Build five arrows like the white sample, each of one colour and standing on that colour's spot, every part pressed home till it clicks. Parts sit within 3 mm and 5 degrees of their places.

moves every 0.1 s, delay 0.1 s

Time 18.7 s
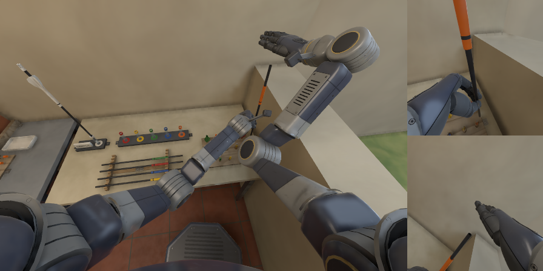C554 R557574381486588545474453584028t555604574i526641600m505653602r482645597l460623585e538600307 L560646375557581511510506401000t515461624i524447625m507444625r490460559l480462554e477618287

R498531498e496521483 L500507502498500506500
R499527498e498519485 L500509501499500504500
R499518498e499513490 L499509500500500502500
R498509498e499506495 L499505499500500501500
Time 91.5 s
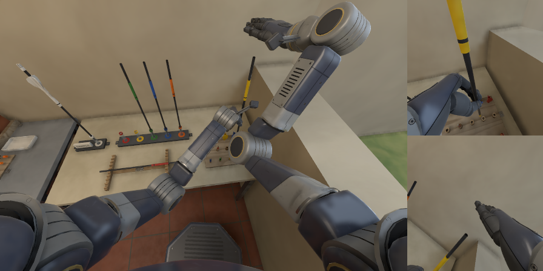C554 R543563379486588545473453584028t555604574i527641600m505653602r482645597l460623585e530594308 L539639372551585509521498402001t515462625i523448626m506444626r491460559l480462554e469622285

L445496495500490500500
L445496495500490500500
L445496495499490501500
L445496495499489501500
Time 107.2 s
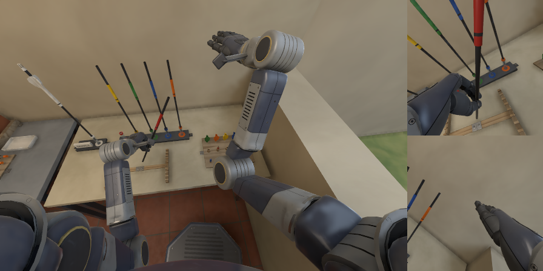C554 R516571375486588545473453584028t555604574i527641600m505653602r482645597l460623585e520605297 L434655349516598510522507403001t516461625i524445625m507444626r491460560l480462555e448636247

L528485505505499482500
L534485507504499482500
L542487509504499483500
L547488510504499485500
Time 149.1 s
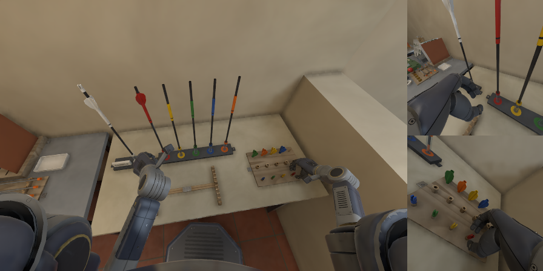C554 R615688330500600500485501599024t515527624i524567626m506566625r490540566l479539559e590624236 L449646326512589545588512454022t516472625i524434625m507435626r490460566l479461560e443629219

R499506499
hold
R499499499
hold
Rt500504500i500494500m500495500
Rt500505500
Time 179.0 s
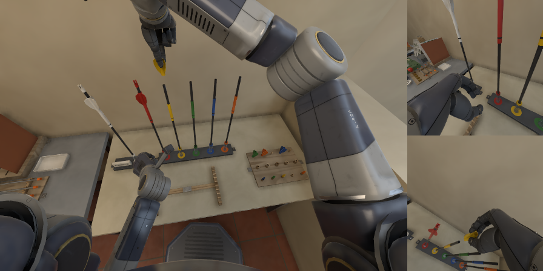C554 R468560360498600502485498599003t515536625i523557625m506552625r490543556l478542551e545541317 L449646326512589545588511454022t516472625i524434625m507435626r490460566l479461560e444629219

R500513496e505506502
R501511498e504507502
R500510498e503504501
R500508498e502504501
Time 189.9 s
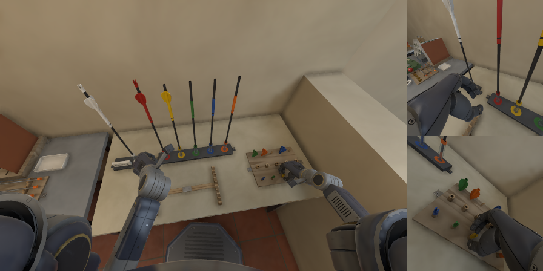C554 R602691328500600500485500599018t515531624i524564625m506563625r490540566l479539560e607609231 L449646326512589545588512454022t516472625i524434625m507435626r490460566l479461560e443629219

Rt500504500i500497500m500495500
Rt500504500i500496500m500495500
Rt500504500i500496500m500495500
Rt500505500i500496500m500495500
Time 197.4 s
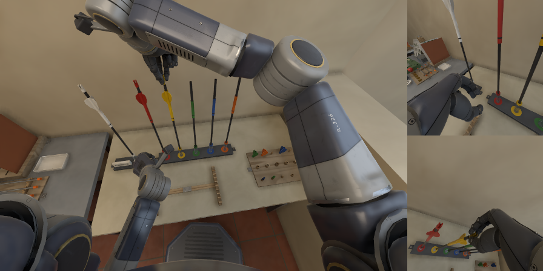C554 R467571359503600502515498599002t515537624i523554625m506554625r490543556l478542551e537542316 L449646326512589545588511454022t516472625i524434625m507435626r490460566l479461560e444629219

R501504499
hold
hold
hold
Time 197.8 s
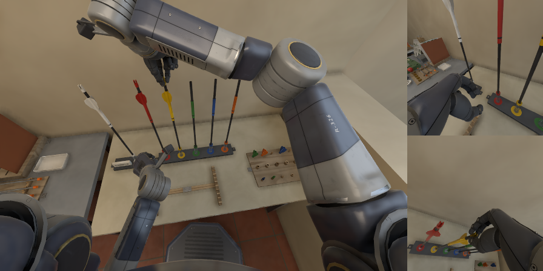C554 R467573359504600502515497599002t515537624i523554625m505554625r490543556l478542551e537542316 L449646326512589545588511454022t516472625i524434625m507435626r490460566l479461560e444629219

R500502501
R499504503
R499506502
R501506500e501499500
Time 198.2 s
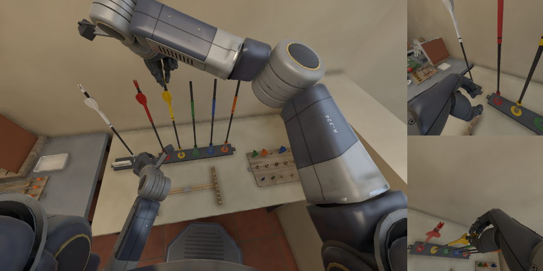C554 R467574360504600502515497599002t515537624i523554625m505554624r490543556l478542551e536543317 L449646326512589545588511454022t516472625i524434625m507435626r490460566l479461560e443629219

R501508499e501502501
R501510499t499511496i499496498e502503501
R501509499t499512496m500493497e501503501
Ri499495498e500504501
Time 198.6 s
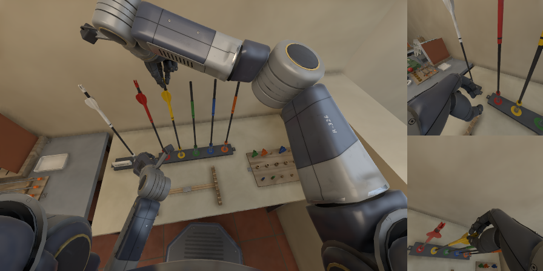C554 R467576361503600503515497599001t515538624i523554625m505553623r490543556l478542551e536543317 L449646326512588545588511454022t516472625i524434625m507435626r490460566l479461560e443629219

Rt500512496
R501507499499500499500
hold
R501506499
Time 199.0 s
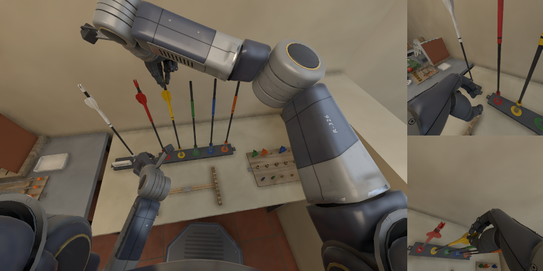C554 R467575361504600503515497599000t515538624i524554625m505552623r490543556l478542551e536543317 L449646326512589545588511454022t516472625i524434625m507435626r490460566l479461560e443629220

R501501499
R501497499
R501494499
R501491499t499510497i499496499m500494498
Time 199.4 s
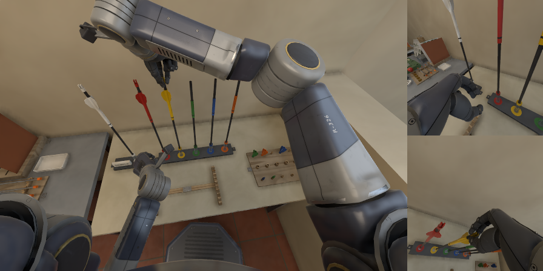C554 R467575360504600502515498599001t515538624i524554625m505553624r490543556l478542551e536543317 L449646326512589545588511454022t516472625i524434625m507435626r490460566l479461560e443629219

Rt499508498i499497499m500495498
hold
hold
R501499499
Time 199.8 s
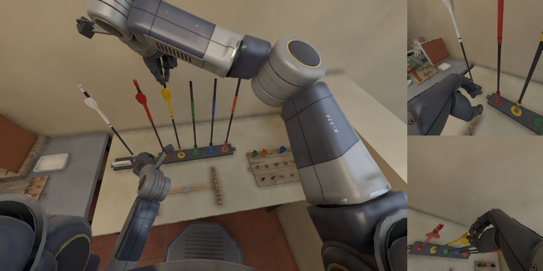C554 R467573360504600502515498599001t515538624i524554625m505553625r490543556l478542551e536542316 L449646326512589545588511454022t516472625i524434625m507435626r490460566l479461560e444629219

Rt499507497i500498499
R501503499t499505498i500499500m501496498
R501507498t498504499m501497499r500499501l501499501
Rt499503499m501498499r500499502l501499502
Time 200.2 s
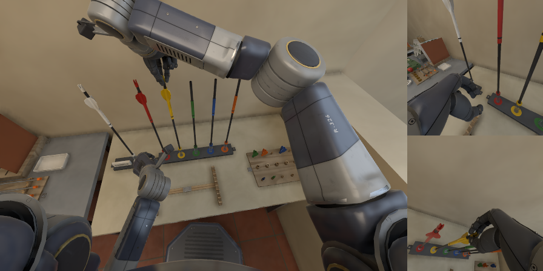C554 R467574360504600502515498599002t515537624i524555625m506553625r490543556l478542551e536543316 L449646326512589545588511454022t516472625i524434625m507435626r490460566l479461560e444629219

R501502499m500499499r500499503l501499503
Ri499499500r500499503
R501500499
Rt499503499
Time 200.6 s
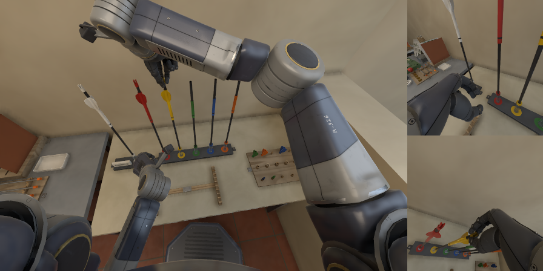C554 R467575360504600502515497599003t515537624i524555626m506554625r490542559l479541554e536543316 L449646326512589545588511454022t516472625i524434625m507435626r490460566l479461560e443629219

Rt500501500i500499500m500499500r500500499
Rt500499500i500501500m500501500l500500499
Rt500498500i500502500m500502500
Rt500496500i500504500m500504500
Rt500495500i500505500m500505500
R501500499t500489500i500513499m500514500r500500502l500500502
R501503499500499501500t500491500m500512501r500499504
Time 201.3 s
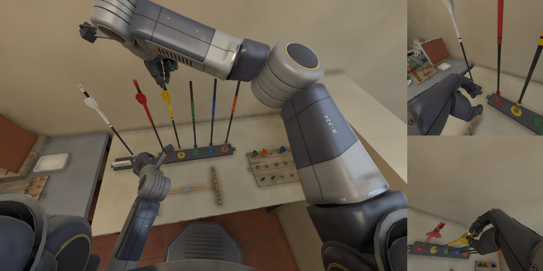C554 R467575360504600502515498599010t515533624i524559626m506558625r490541558l478541553e536543316 L449646326512589545588511454022t516472625i524434625m507435626r490460566l479461560e444629219

R502506498499496502500i500508500r500500504l500499505
R502509499499494502500r500500504
R501510499499493503500r500500502l501499504
R501509499499494503500r500500502l500500502
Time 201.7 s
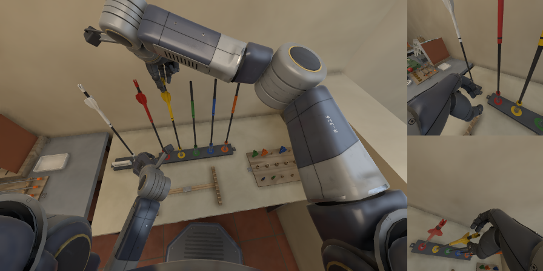C554 R467578360502600501508499600030t514524624i524570626m506569625r490541563l478540558e540546318 L449646326512589545588511454022t516472625i524434625m507435626r490460566l479461560e443629219

R501506498500496502500r500500502
R501502498500498501500l500500501
R501500498500499500500r500499501
hold
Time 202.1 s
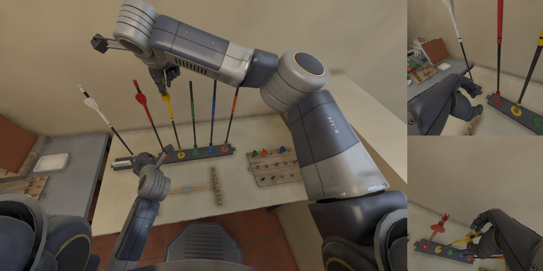C554 R467581360499600500503500600031t514524624i524570626m506569625r490541565l478539559e542548319 L449646326512589545588511454022t516472625i524434625m507435626r490460566l479461560e443629219

hold
R501502498500502500500t501504500i500494500m500495500
R500504497500504500500t501512500i500488500m500488500
R500503497500503499500t501503499i500497499m500498499l501500499
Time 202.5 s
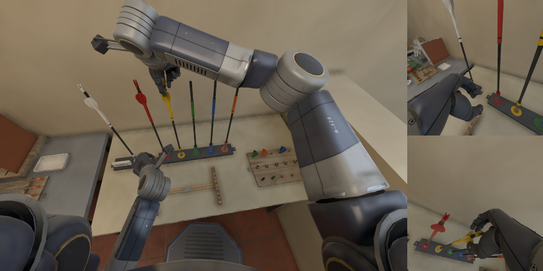C554 R467581360500600500505500600026t515526624i524567626m506567626r490540566l478539560e542548319 L449646326512589545588511454022t516472625i524434625m507435626r490460566l479461560e443629219

R500502498t500502500i500496500m500497500l501500500
R500501498t500504500i500496500m500496500e499498500
Rt500502500i500495500m500496500e500498500
Rt500504500m500495500
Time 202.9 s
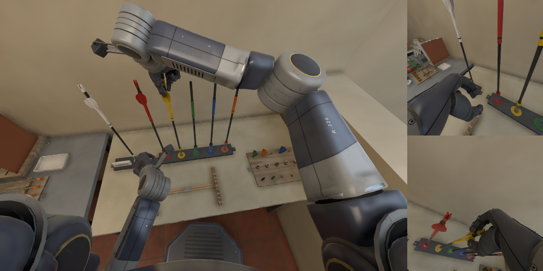C554 R467583359501600500506500600013t515532624i524560626m506560626r490540566l479539560e541548318 L449646326512589545588511454022t516472625i524434625m507435626r490460566l479461560e444629219

Ri499498499m500499499
R501499500500496500500t500502499i499498499m500499499r500500499l500500499
R501499500500492500500t499500500i500499500m500499500r500500501l499500500
R502499500500489501500t500502499m500498500r500500499l500500499
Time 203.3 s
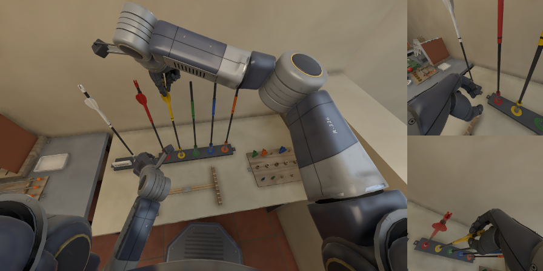C554 R467583360501600500500500600008t515534624i523557625m506558625r490540565l479539559e543548319 L449646326512589545588511454022t516472625i524434625m507435626r490460566l479461560e444629219

R502499501500488501500t500502500r500500498l500500498
R502499501500489500500
R501499500500492500500i500499500r500501498
R500499499
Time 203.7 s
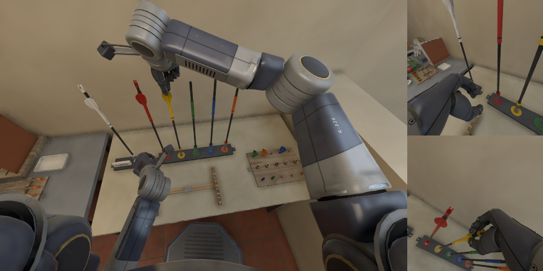C554 R467583360500600500485500599008t515534624i524557625m506557625r490540563l479539557e547550319 L449646326512589545588511454022t516472625i524434625m507435626r490460566l479461560e443629219

R501499499500499500500m500498500l500500499
Rt500502499i500498499
hold
Ri500499500
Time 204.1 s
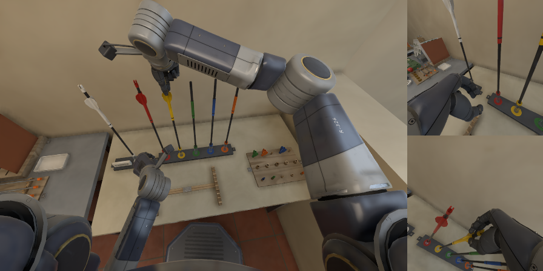C554 R467583360500600500484500599007t515534624i524556625m506556626r490541563l479539557e547550319 L449646326512589545588511454022t516472625i524434625m507435626r490460566l479461560e443629219

Rt500501500i500501500m500500499
R500500499t500499500i500502500m500501500
Rt500498500i500503500m500503500
R501498498t500496500i500504500m500504500
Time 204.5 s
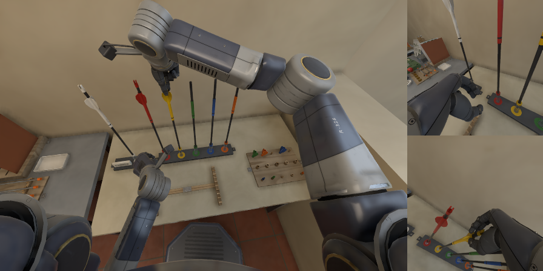C554 R467583361500600500484500599008t515534624i524557625m506557625r490541563l479539557e547550319 L449646326512589545588511454022t516472625i524434625m507435626r490460566l479461560e443629219

R501489498t500495500i500506500m500506500e499493499
R501478499t500491500i500511500m500510500r500500502l500500502e499486497
R501467499t500494500e495481496
R501460498500501500500m500506500e492481495
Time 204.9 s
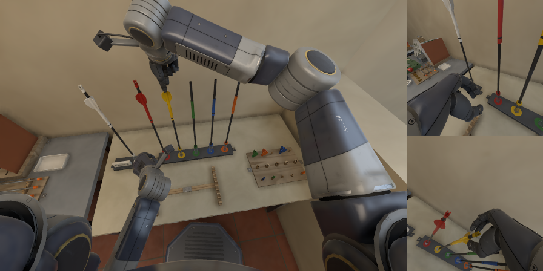C554 R467576361500600500484500599024t515527624i524566625m506566625r490541564l478539557e546547319 L449646326512589545588511454022t516472625i524434625m507435626r490460566l479461560e443629219

R504464494r500499502l500500501e497482495
R510474489
R521486481l501500501
R530496473
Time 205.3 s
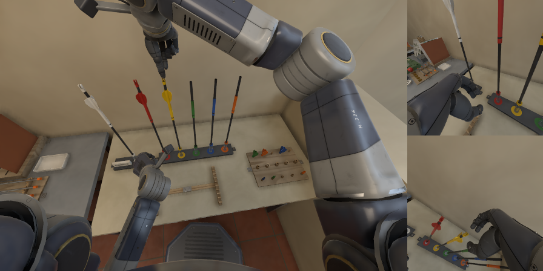C554 R470563357500600500485500599030t515525624i524570625m506570625r490540566l478539559e546539317 L449646326512589545588511454022t516472625i524434625m507435626r490460566l479461560e444629219

R538504469
R543509468e544506498
R545516473e546510496
R545523479e546517494
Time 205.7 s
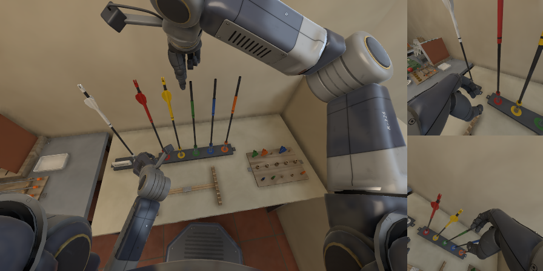C554 R489566344500600501485499599030t515525624i524570625m506570625r490540566l479539559e567542316 L449646326512589545588511454022t516472625i524434625m507435626r490460566l479461560e443629219

R543529488e545524492
R541534495e543527489
R538537502e541528486
R536539505e539530483
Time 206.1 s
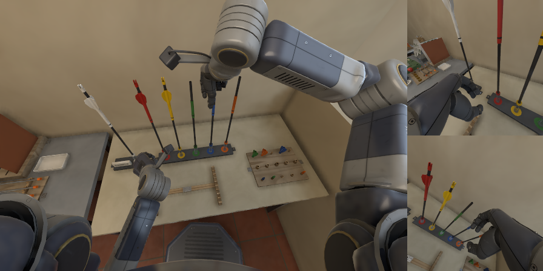C554 R505579341500600500485500599030t515525624i524570625m506570625r490540566l479539559e582550313 L449646326512589545588511454022t516472625i524434625m507435626r490460566l479461560e443629219

R535540507e535530481
R534540508e533528477
R534540508e531529474
R534540507e530528471
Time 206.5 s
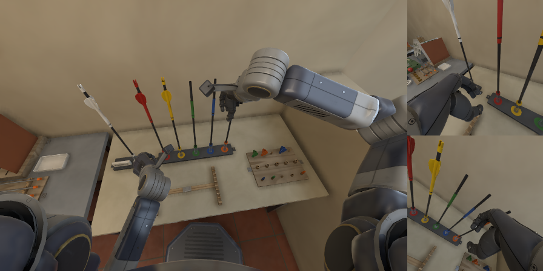C554 R522599345500600500485500599030t515525624i524570625m506570625r490540566l479539559e601566301 L449646326512589545588511454022t516472625i524434625m507435626r490460566l479461560e443629219

R534540508
R534540508
R534539508
R534539508e517519468
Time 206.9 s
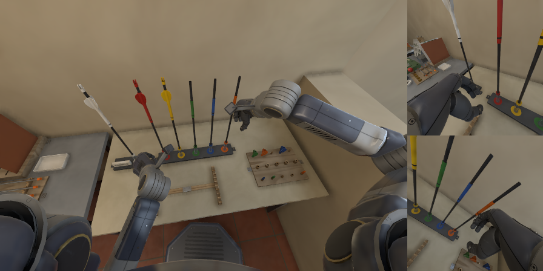C554 R535614348500600499485501599030t515525624i524570625m506570625r490540566l479539559e609575291 L449646326512589545588511454022t516472625i524434625m507435626r490460566l479461560e443629219

R533540508e514518469
R533541508e509519472
R531542508e506518475
R530542508e503517478
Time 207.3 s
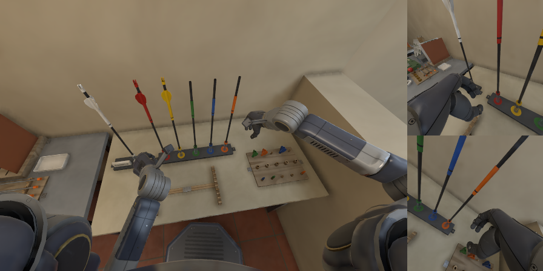C554 R550633352500600499485501599030t515525624i524570625m506570625r490540566l479539559e615584278 L449646326512589545588511454022t516472625i524434625m507435626r490460566l479461560e443629219

R529543508e501516482
R527544508e499515486
R525545508e497515490
R522545507e495515493
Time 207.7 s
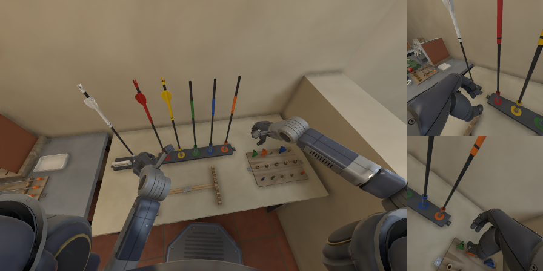C554 R564655357500600499484501599030t515525624i524570625m506570625r490540566l479539559e615593269 L449646326512589545588512454022t516472625i524434625m507435626r490460566l479461560e443629219

R516543505e493515497
R510539503e492515499
R504530501e492513500
R501521500e494510500
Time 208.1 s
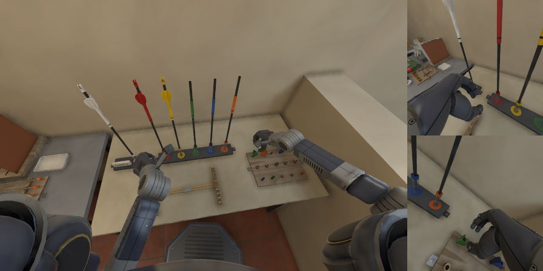C554 R569671359500600499485501599030t515525624i524570625m506570625r490540566l479539559e613597268 L449646326512589545588512454022t516472625i524434625m507435626r490460566l479461560e443629219

R499510499e496506500
Re499502500
R500499499
R500499499
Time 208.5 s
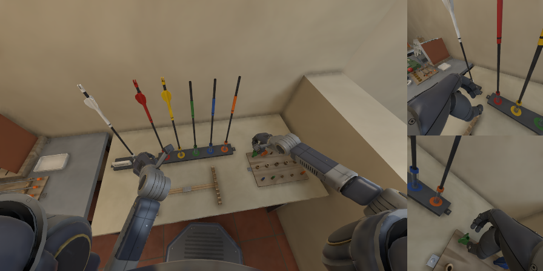C554 R569675359500600500485500599030t515525624i524570625m506570625r490540566l479539559e611600268 L449646326512589545588512454022t516472625i524434625m507435626r490460566l479461560e443629219

hold
hold
R498499500
R498498500
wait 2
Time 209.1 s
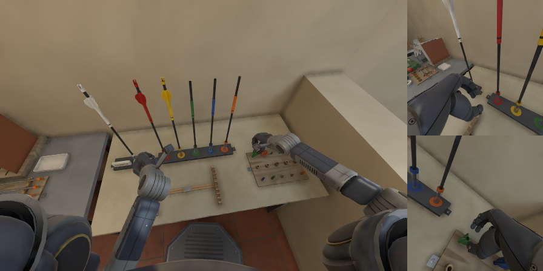C554 R569675359500600500485500599030t515525624i524570625m506570625r490540566l479539559e611600268 L449646326512589545588512454022t516472625i524434625m507435626r490460566l479461560e443629219

hold
R499507499
R499514498501501500500
R500518498
R500519498
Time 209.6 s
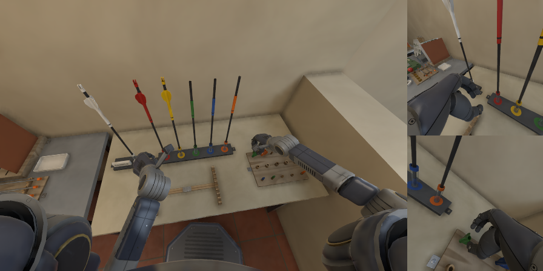C554 R569679359500600500485500599030t515525624i524570625m506570625r490540566l479539559e609603267 L449646326512589545588512454022t516472625i524434625m507435626r490460566l479461560e443629219

R499517498
R499513499
R500507499
hold
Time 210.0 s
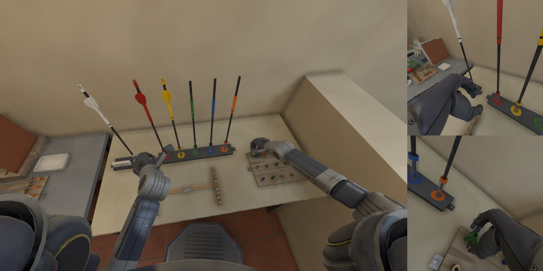C554 R569685358500600500486500599030t515525624i524570625m506570625r490540566l479539559e607606267 L449646326512589545588512454022t516472625i524434625m507435626r490460566l479461560e443629219

hold
R499499500
hold
Rt500503500i500496500m500496500
Rt500504500m500495500
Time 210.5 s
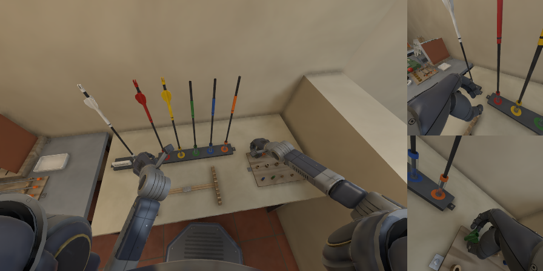C554 R569686358500600500485500599030t515525624i524570625m506570625r490540566l479539559e607606267 L449646326512589545588512454022t516472625i524434625m507435626r490460566l479461560e443629219

Ri500496500m500495500
Rt500503500i500496500m500495500
Rt500503500i500496500m500495500
Rt500503500i500496500m500495500
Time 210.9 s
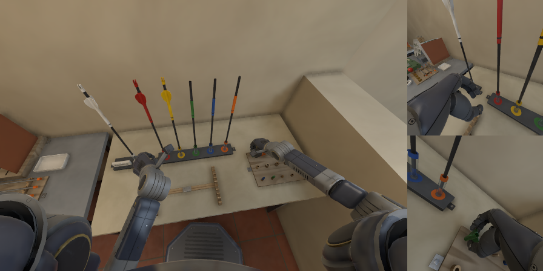C554 R569686358500600500486500599021t515528624i524565625m506564625r490540566l479539559e607606267 L449646326512589545588512454022t516472625i524434625m507435626r490460566l479461560e443629219

Rt500503500i500495500m500495500
Rt500503500i500495500m500495500
Rt500503500i500495500m500495500
Rt500504500i500495500m500495500
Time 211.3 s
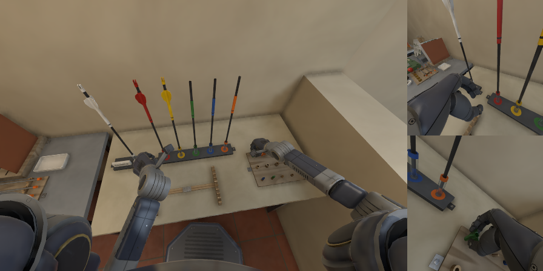C554 R569686358500600500486500599010t515532624i524559625m506557626r490540566l479539559e607606267 L449646326512589545588512454022t516472625i524434625m507435626r490460566l479461560e443629219

Ri500495500m500494500
Rt500499500i499495500m500499499
Rt500502500i499499500m500498499
Rt500507498i499498499m499496498r500500499l500500499
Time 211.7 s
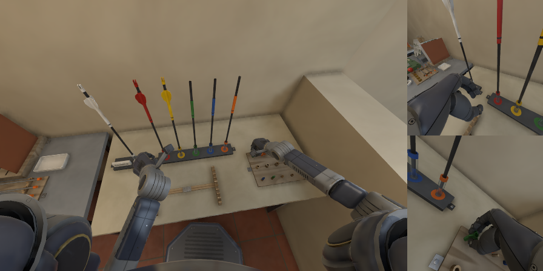C554 R569686359500600501486499599006t515533625i524554626m507554626r490540566l479539559e607606267 L449646326512589545588512454022t516472625i524434625m507435626r490460566l479461560e443629219

Rt501513496i499498498m499494497r500500497l500500497
Rt500510497m500495498
R500497499i499496499m500495498r500500497e502496503
R500489499i499495499r500500497l501500498
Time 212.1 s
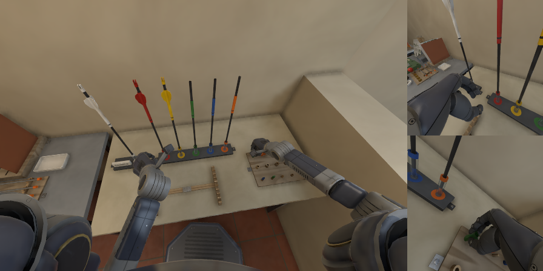C554 R569686358500600500485500599004t516535624i524555625m506554625r491540564l479539557e607606267 L449646326512589545588512454022t516472625i524434625m507435626r490460566l479461560e443629219

R499479499l501501498
R499470499r500500497l500501498
R499463499r500500497l500500498
R497458498e512481501
